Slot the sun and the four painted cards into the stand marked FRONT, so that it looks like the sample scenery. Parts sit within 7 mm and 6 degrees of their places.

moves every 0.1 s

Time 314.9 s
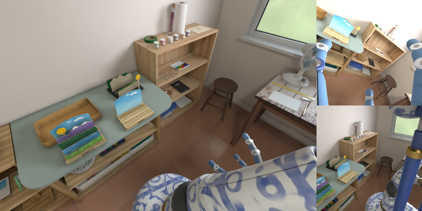C546 R565623312458508590589487543142t500418647i571541647m429541647e563543266

hold
Rt500506500i495497500m505497500
R500499500t500512500i490494500m510494500
Rt500511500i490494500m510494500
Rt500509499i491495499m509495499
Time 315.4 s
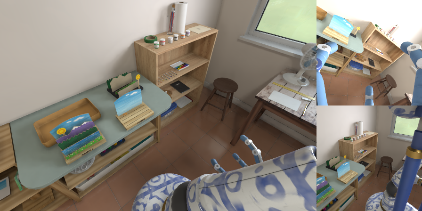C546 R565622312458508590589487543124t500430647i561535647m439535647e563543266

Rt500506500i491495500m509495500
Rt500505500i490495500m510495500
Rt500506500i490494500m510494500
Rt500507500i490494500m510494500
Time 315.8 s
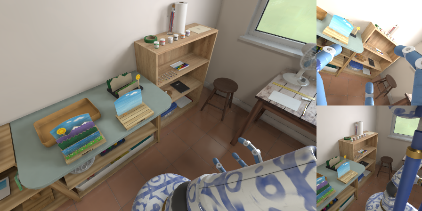C546 R565622312458508590589487543102t500437647i549529647m451529647e563543266

Rt500508500i490494500m510494500
Rt500508500i490494500m510494500
Rt500508500i490494500m510494500
Rt500508500i490494500m510494500
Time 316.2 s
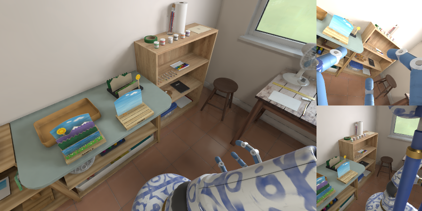C546 R565622312458508590589487543078t500447647i538522647m462522647e563543266

Rt500509500i489494500m511494500
Rt500510500i489494500m511494500
Rt500512500i489494500m511494500
Rt500512500i489494500m511494500
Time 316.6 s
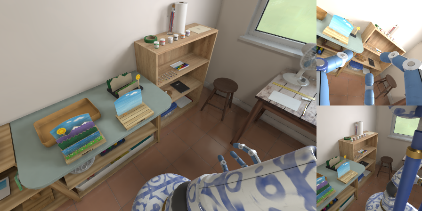C546 R565622312458508590589487543050t500460647i526515647m474515647e563543266

Rt500512500i495497500m505497500
Rt500513500i495497500m505497500
Rt500512500
Rt500507497i488493495m512493495
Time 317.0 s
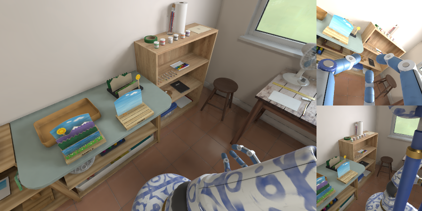C546 R565622312458508590589487543031t500475647i520512647m480512647e563543266

Rt500502500i499499500m501499500
Rt500502500
hold
hold
Ri501501500m499501500
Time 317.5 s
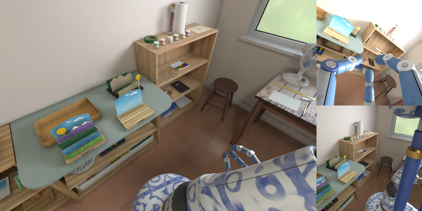C546 R565622312458508590589487543028t500478646i519511647m481511647e563543266

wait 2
B501499501
B505495502
B511489504
B517484506
